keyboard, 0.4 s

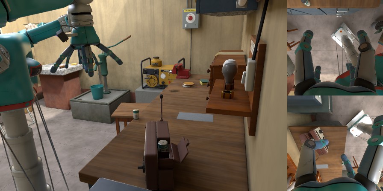R -169 122 626, 0 100 0, -38 0 92, 50, tips 0 -31 123, 97 0 107, 0 32 123, -97 0 107. L -312 171 1044, 0 100 0, 38 0 -92, 126, tips 0 73 123, 73 0 123, 0 -73 123, -73 0 123. Camera 1386, -2 32 95, 100 5 0

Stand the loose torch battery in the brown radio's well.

R> d1 f9 w17 i4 q3 l5
